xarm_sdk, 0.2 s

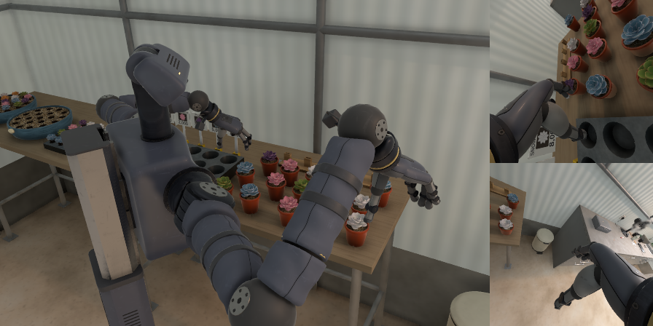R 364 -450 390, 0 0 -100, 100 0 0, 96, tips 15 -12 123, 21 106 124, 4 106 125, -13 107 122, -28 104 102. L 407 384 143, 15 24 -96, -83 55 1, 83, tips 15 2 124, 24 -95 126, 6 -95 125, -10 -40 66, -22 -39 60. Base. Camera -157 -937 875, 36 79 -49, 89 -44 -6
right.set_servo_cartesian([363.8, -450.1, 389.6, 180.0, 0.1, 90.0])
right.set_gripper_position(850)
right.move_thumb(14.9, -12.1, 123.1)
right.move_index(21.1, 105.7, 124.2)
right.move_middle(4.0, 106.3, 125.3)
right.move_ring(-12.5, 106.7, 121.6)
right.move_little(-28.2, 104.4, 102.2)
left.set_servo_cartesian([407.1, 383.9, 143.3, 179.6, 16.4, -123.5])
left.set_gripper_position(731)
left.move_thumb(15.2, 2.3, 124.4)
left.move_index(23.9, -95.2, 125.5)
left.move_middle(6.3, -95.4, 125.4)
left.move_ring(-10.1, -40.2, 66.2)
left.move_little(-21.6, -39.1, 59.9)
base.move(0.0, 0.0, 0.0)

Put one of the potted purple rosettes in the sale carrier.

right.set_servo_cartesian([363.8, -450.3, 389.4, 180.0, 0.0, 90.0])
right.move_thumb(14.9, -12.0, 123.1)
left.set_servo_cartesian([429.9, 334.8, 143.0, 180.0, 15.9, -121.4])
left.set_gripper_position(733)
left.move_thumb(15.3, 2.2, 124.4)
left.move_index(23.9, -95.4, 125.5)
left.move_middle(6.3, -95.6, 125.4)
left.move_ring(-10.2, -40.1, 66.2)
left.move_little(-21.3, -39.2, 60.0)
base.move(-0.1, 0.0, 0.0)
